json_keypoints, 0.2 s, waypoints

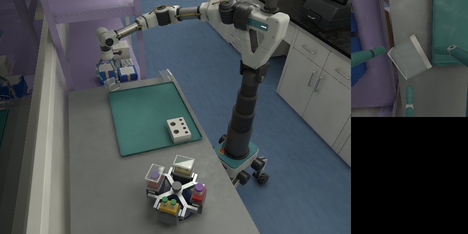R 523 -702 80, 0 0 -100, 85 53 0, 105, tips 0 -59 200, 51 29 200, -51 29 200. Base. Camera 1187 676 1054, -50 -56 -66, -75 66 1
{"arm": {"points": [522.6, -702.4, 199.7, 469.8, -735.3, 79.7, 575.3, -669.0, 79.8], "thumb": [0.0, -58.8, 199.6], "index": [50.8, 29.5, 199.7], "middle": [-50.8, 29.3, 199.5]}, "base": [0.0, 0.0, 0.000]}

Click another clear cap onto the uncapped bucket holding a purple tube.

{"arm": {"points": [523.0, -701.2, 165.5, 469.7, -733.9, 45.7, 575.9, -669.2, 45.3], "thumb": [0.0, -58.7, 199.6], "index": [51.1, 29.6, 199.7], "middle": [-50.9, 29.2, 199.5]}}
